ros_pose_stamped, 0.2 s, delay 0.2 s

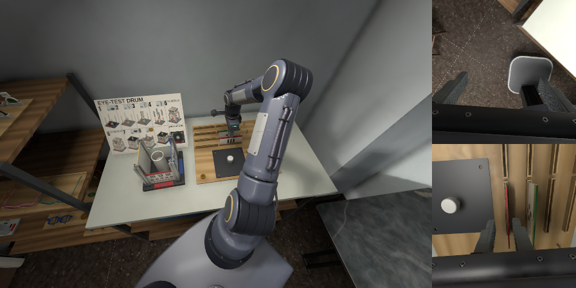R 405 -496 957, 0 0 -100, 84 -54 0, 26. L 423 330 1174, 0 0 -100, 0 -100 0, 110. Base. Head -42 52. Camera 28 -52 1602, 46 -41 -79, -67 -74 0
right_pose: {position: {x: 0.4054, y: -0.4965, z: 0.9569}, orientation: {x: -0.877, y: -0.480, z: -0.001, w: 0.000}}
right_gripper: {position: 0.0260}
left_pose: {position: {x: 0.4233, y: 0.3301, z: 1.1740}, orientation: {x: 1.000, y: 0.000, z: -0.001, w: 0.000}}
left_gripper: {position: 0.1100}
base: {forward: 0.0000, left: 0.0000, turn_left: 0.000}
head: {pan: -0.737, tilt: 0.907}

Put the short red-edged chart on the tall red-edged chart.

right_pose: {position: {x: 0.4002, y: -0.5173, z: 0.9494}, orientation: {x: -0.882, y: -0.471, z: -0.001, w: 0.002}}
left_pose: {position: {x: 0.4233, y: 0.3303, z: 1.1739}, orientation: {x: 1.000, y: 0.000, z: 0.000, w: 0.000}}
